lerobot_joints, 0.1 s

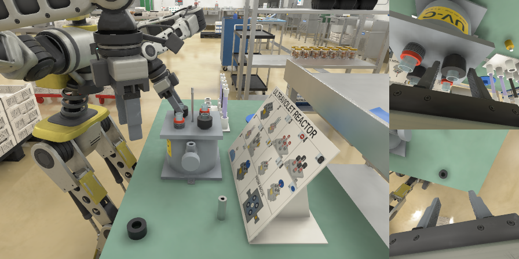R joints 135 65 -121 94 -71 100 -20, 420 -380 331, 0 0 -100, 71 -71 0, 58. L joints 104 11 -104 123 -107 93 131, 362 28 197, 47 16 -87, -32 95 0, 57. Torso joints 376. Base. Camera 641 -725 523, -26 85 -45, 96 29 1
{"right_j1.pos": 135.3, "right_j2.pos": 64.9, "right_j3.pos": -120.8, "right_j4.pos": 93.8, "right_j5.pos": -71.3, "right_j6.pos": 100.0, "right_j7.pos": -19.6, "right_grip.pos": 52, "left_j1.pos": 104.1, "left_j2.pos": 11.4, "left_j3.pos": -103.7, "left_j4.pos": 123.5, "left_j5.pos": -107.2, "left_j6.pos": 92.9, "left_j7.pos": 131.2, "left_grip.pos": 52, "t1.pos": 376.5, "forward.pos": 0.0, "left.pos": 0.0, "turn_left.pos": 0.0}

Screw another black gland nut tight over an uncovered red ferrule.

{"right_j1.pos": 135.3, "right_j2.pos": 64.8, "right_j3.pos": -120.8, "right_j4.pos": 93.7, "right_j5.pos": -71.2, "right_j6.pos": 100.0, "right_j7.pos": -19.6, "right_grip.pos": 52, "left_j1.pos": 105.8, "left_j2.pos": 20.2, "left_j3.pos": -105.9, "left_j4.pos": 131.2, "left_j5.pos": -114.8, "left_j6.pos": 81.2, "left_j7.pos": 109.9, "left_grip.pos": 15, "t1.pos": 376.0, "forward.pos": 0.0, "left.pos": 0.0, "turn_left.pos": 0.0}
